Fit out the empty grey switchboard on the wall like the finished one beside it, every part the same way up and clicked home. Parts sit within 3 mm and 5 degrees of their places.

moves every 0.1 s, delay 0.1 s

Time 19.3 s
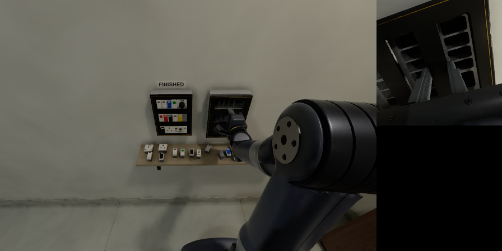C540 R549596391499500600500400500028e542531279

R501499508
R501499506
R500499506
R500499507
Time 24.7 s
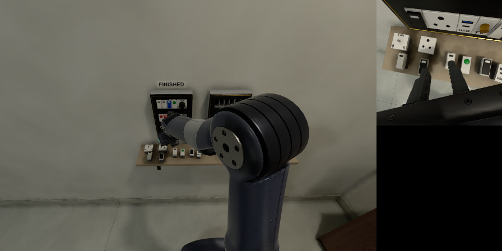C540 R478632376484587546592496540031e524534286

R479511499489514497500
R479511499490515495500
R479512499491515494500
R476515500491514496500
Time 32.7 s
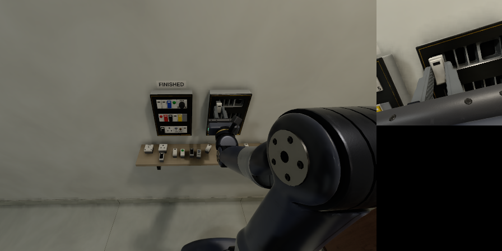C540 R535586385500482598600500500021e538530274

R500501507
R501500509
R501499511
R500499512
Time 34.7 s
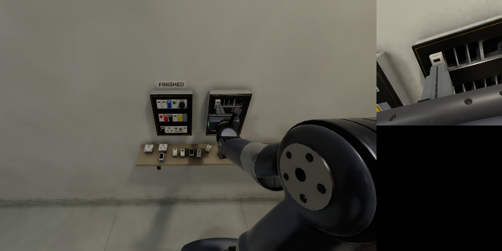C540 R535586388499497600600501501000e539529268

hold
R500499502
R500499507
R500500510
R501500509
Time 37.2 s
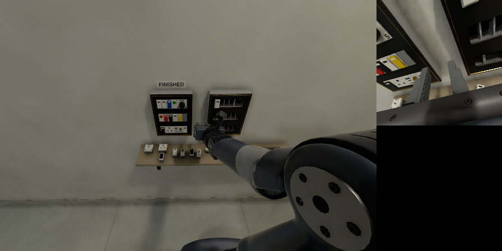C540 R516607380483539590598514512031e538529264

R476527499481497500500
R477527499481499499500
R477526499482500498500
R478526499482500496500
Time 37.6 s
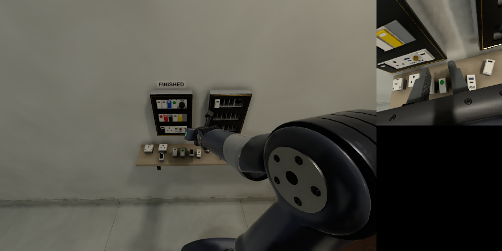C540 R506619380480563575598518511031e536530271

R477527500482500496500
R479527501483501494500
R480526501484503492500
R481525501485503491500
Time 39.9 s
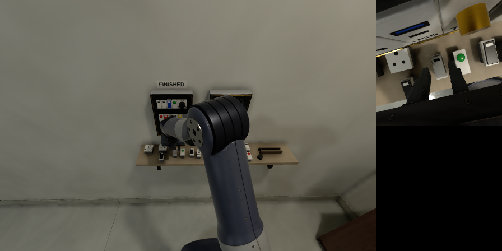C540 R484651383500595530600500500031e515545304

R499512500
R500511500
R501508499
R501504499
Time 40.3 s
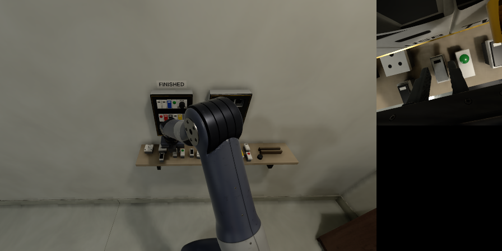C540 R483656383500596528600500500031e514547307

hold
hold
R501500499500499500484
hold
hold
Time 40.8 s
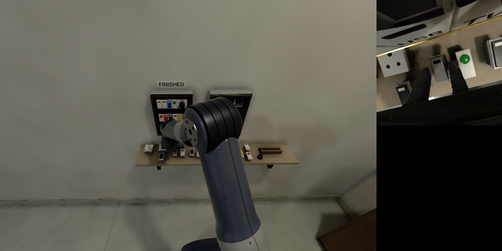C540 R483657383500596528600500500028e513548308

hold
hold
R501499500500500501491
hold
hold
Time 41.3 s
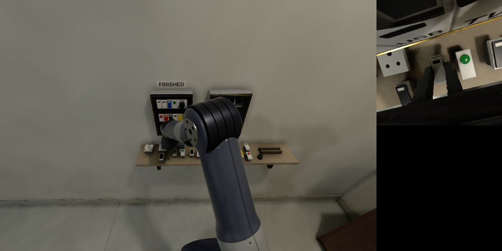C540 R483657383500596528600500501021e513548308

hold
R503488497501501500500
R507477495503500500500
R513470493508499501500
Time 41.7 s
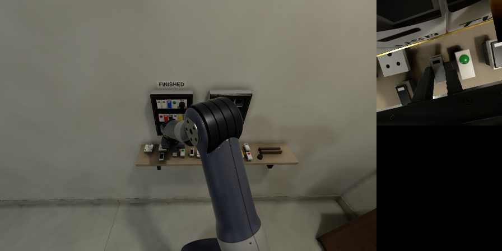C540 R484655383500596528600500500021e514547307

R518468493512499503500
R519469493514499507500
R518474494515497509500
R517476495516496510500
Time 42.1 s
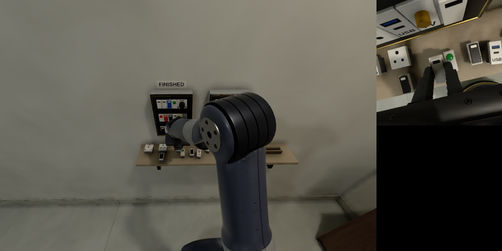C540 R490642380495590543600505502021e522538294

R518476496516497509500
R520476496516498508500
R521475496518499506500
R522475497519500505500
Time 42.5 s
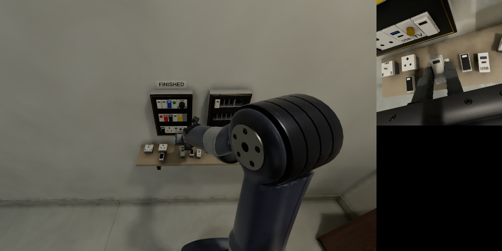C540 R498632378481576562598517509021e531532282

R522475498519500504500
R522475498518500503500
R523474498519502502500
R524474499520503502500
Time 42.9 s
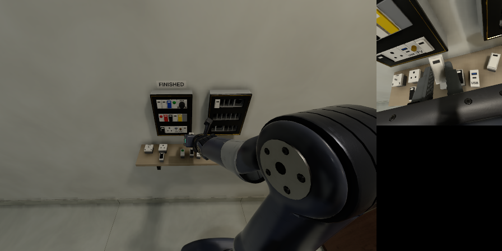C540 R507622377477555580597519515021e536530272

R524475500519503501500
R523476501519503500500
R523475501519504499500
R523475501519504499500
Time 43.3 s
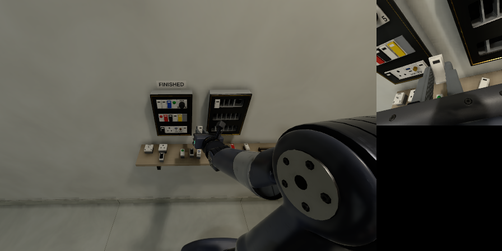C540 R517611377480529594597516516021e537529268

R522476502518505498500
R521479503518507496500
R519480503517508495500
R518481504517508496500
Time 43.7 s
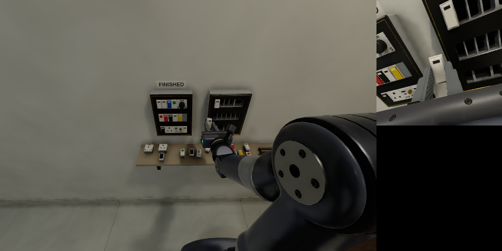C540 R526601378488503599599508511021e538530271

R519480505517508497500
R522478507516506498500
R523476510513503499500
R519480512509501500500
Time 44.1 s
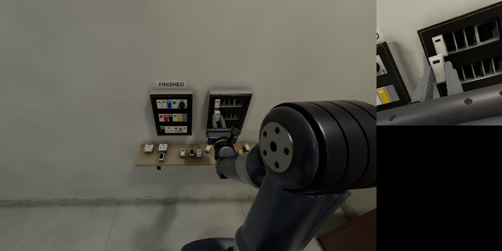C540 R535592380499480598600501501021e538531279

R513486512
R507493508
hold
R500499500501500500500
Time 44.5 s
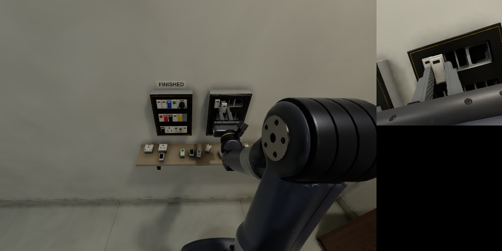C540 R541586384500472596600501501021e540532281

hold
R500500500500500500500
hold
hold
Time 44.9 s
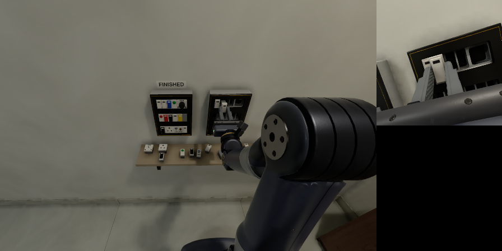C540 R541586385500472596600501500021e540532282

R501500500
R501501502
R501501506
R500500509
R500500511
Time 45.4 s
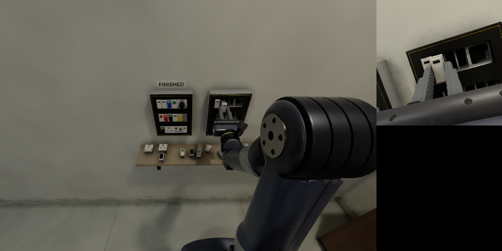C540 R541586386500472596600501500021e540532283

R500500511
R500499510
R500500510
hold
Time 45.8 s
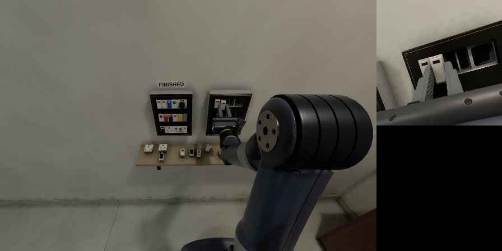C540 R541586390500472596600501500021e540533286

hold
hold
hold
R501500501499500499510
R501500501499500499507
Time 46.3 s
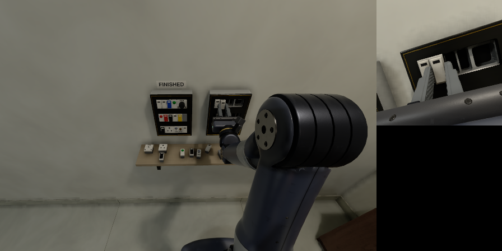C540 R541586392500471596600501501021e540534288

R500500501500500500500
hold
R499499500499500500500
R500496492492500500500
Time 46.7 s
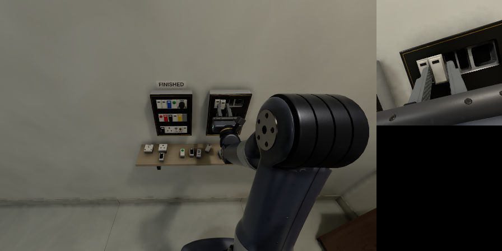C540 R541586391500472596600500500028e540533287

R500493484486499500500
R501494485489500500500
hold
R500501500499500500500
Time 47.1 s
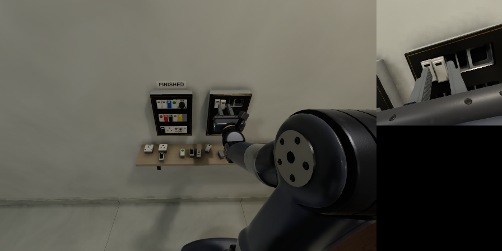C540 R541584387499486599600500501028e539530273

R500500500500500500472
hold
hold
hold
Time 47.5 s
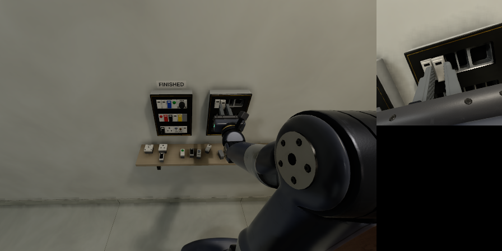C540 R541584387500486599600500501013e539530272

hold
hold
R501500501
R501500505
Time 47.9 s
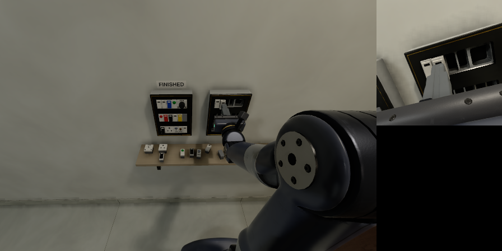C540 R541584387499486599600500501000e539530272

R500500509
R500500510
R500499509
R500498510
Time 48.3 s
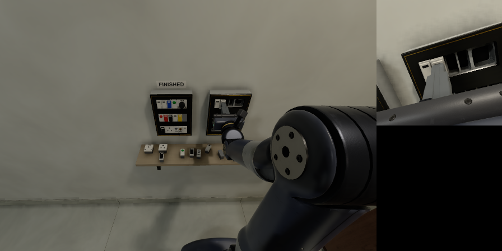C540 R541585390499486599600500501000e539530275

R500498512
R500498513
R500499512
R500500511
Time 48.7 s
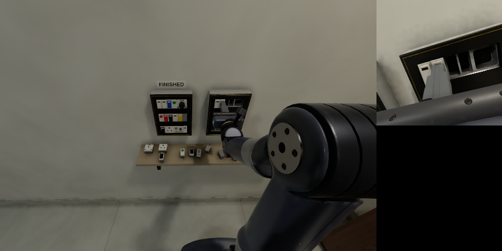C540 R541584393500486599600500501000e539531277

hold
hold
R501499501
R500500491500499500531
R494508479498499500500
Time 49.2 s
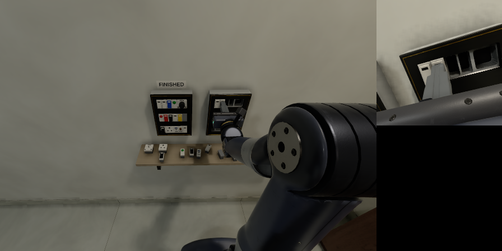C540 R541584392499486599600500501000e539531277

R487517473494500500500
R482522479488498501500
R481524486484496503500
R482524492482495504500
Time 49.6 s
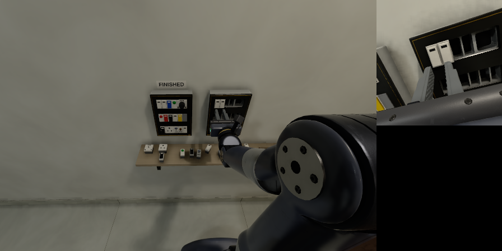C540 R536590383498496600600501502026e539530269

R482524494482494505500
R482524495482494504500
R480526496481495503500
R480527497480497501500
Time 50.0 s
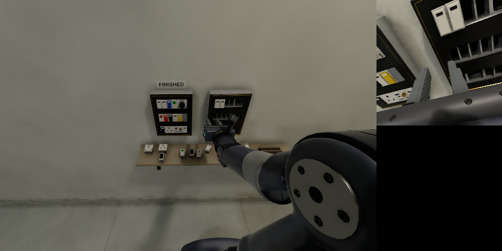C540 R527601380489521597599509509031e539529264

R480527498480498501500
R480527498481498501500
R479527498480498500500
R479527498480499498500
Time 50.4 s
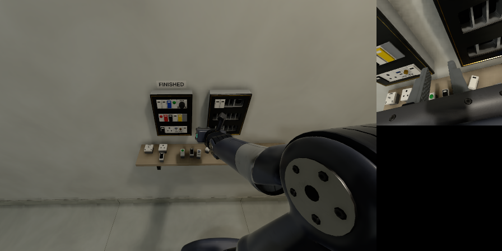C540 R518613380485548586598514510031e538529266

R480527499480499498500
R480526499481500497500
R480526499481500497500
R481526500481501495500
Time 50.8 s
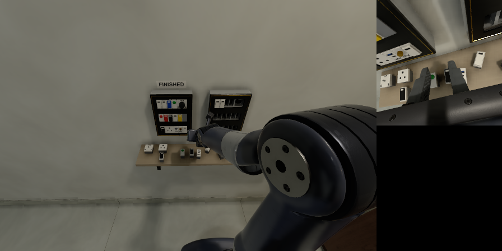C540 R509624379485571569599514507031e535530275

R482526501482502494500
R484524501483502492500
R484524501483502492500
R484527503484501494500
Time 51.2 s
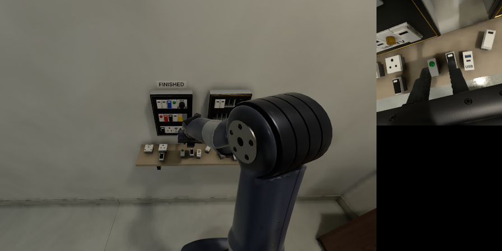C540 R501636380494588547600506501031e528534288

R484529504486501496500
R487526504491500498500
R492521504496500500500
R497511503
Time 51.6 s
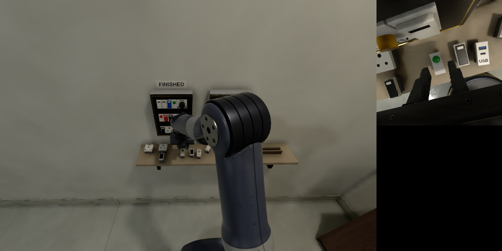C540 R494648381501596528600499499031e521542301

R500503501
hold
hold
R501504500
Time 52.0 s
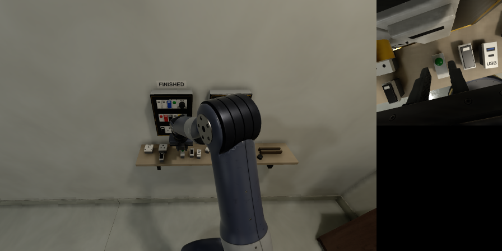C540 R493651382500596527600500499031e520543304

R502509500
R502512500
R501511500
R500508499
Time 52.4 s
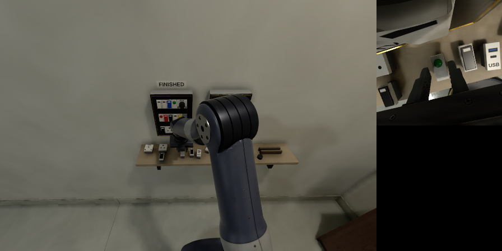C540 R494654382500596528600500499031e519545306

R501504499
hold
hold
R500499499500500500484
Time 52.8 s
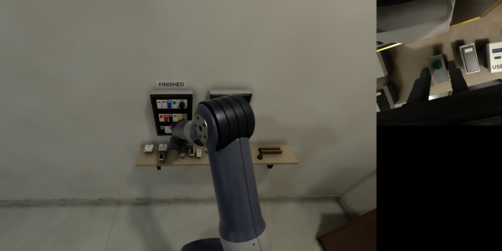C540 R494657382500596528600500499031e519546307

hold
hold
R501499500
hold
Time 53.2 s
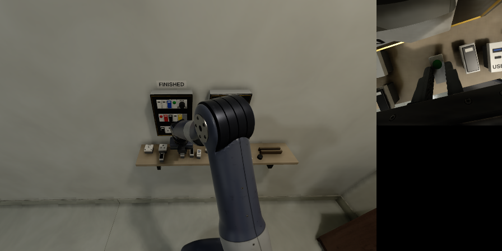C540 R494657382500596528600500499021e518546307

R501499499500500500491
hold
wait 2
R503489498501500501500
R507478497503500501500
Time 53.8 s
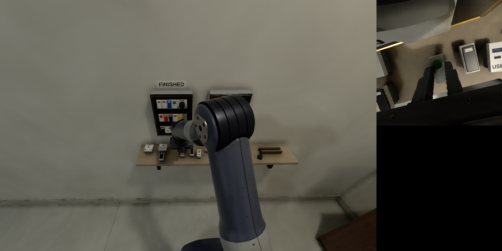C540 R494656382500596527600500499021e519545307

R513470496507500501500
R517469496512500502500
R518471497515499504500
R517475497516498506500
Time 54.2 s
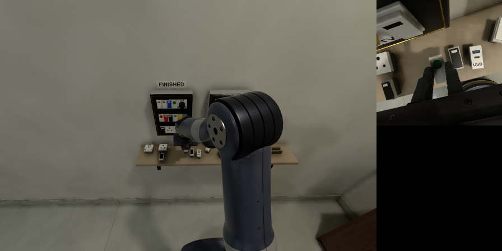C540 R499644381498592540600503500022e524539297

R517477498516498508500
R518477498517498508500
R519476498518498506500
R520476498518499505500
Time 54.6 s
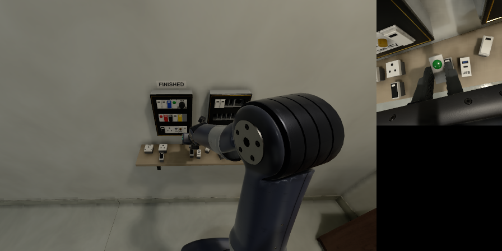C540 R507634380487578561599512505021e531533285

R522475498518500504500
R522475499518500503500
R522475500519500502500
R523475500519501502500
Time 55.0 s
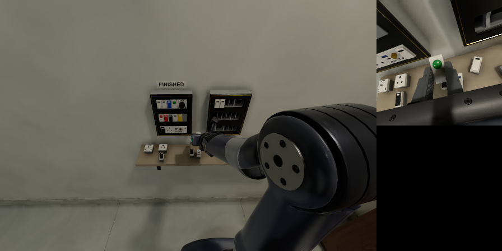C540 R516623380484558580598515509021e536530275

R524475499518502501500
R524475499519502501500
R524475500519502500500
R524475501519503499500
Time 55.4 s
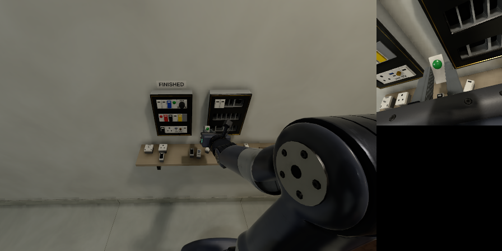C540 R526613379485533593598514511021e538530270

R523475501518503499500
R523476501518503499500
R522477502518505497500
R521479502518506496500
